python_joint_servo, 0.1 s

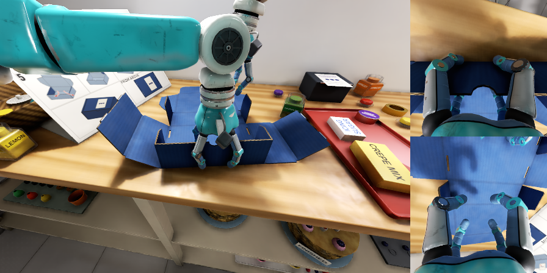R joints 89 20 -95 48 116 -69 -15, 560 -58 105, -7 18 -98, 59 80 11, 58, tips 0 -36 123, 36 0 124, 0 36 123, -36 0 123. L joints 64 10 -71 78 67 -88 35, 389 -22 18, -8 -1 -100, -75 66 5, 69, tips 0 42 123, 42 0 123, 0 -41 123, -40 0 123. Torso joints 530. Base. Head 0 41. Camera 156 1 272, 75 0 -66, 0 -100 0
right.servo_j([1.545, 0.351, -1.656, 0.842, 2.020, -1.203, -0.257])
right.gripper.move(0.058)
right.move_thumb(0.000, -0.036, 0.123)
right.move_index(0.036, 0.000, 0.124)
right.move_middle(0.000, 0.036, 0.123)
right.move_ring(-0.036, 0.000, 0.123)
left.servo_j([1.119, 0.176, -1.242, 1.355, 1.175, -1.528, 0.614])
left.gripper.move(0.069)
left.move_thumb(0.000, 0.042, 0.123)
left.move_index(0.042, 0.000, 0.123)
left.move_middle(0.000, -0.041, 0.123)
left.move_ring(-0.040, 0.000, 0.123)
torso.move(0.530)
base.move(0.000, 0.000, 0.000)
head.move(0.000, 0.719)

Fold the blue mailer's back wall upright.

right.servo_j([1.509, 0.345, -1.609, 0.746, 2.068, -1.214, -0.232])
right.move_thumb(0.000, -0.035, 0.123)
right.move_index(0.036, 0.000, 0.123)
right.move_ring(-0.036, 0.000, 0.124)
left.servo_j([1.099, 0.160, -1.246, 1.285, 1.194, -1.505, 0.558])
left.gripper.move(0.071)
left.move_thumb(0.000, 0.041, 0.124)
left.move_index(0.041, 0.000, 0.124)
left.move_middle(0.000, -0.043, 0.125)
left.move_ring(-0.043, 0.000, 0.126)
torso.move(0.529)
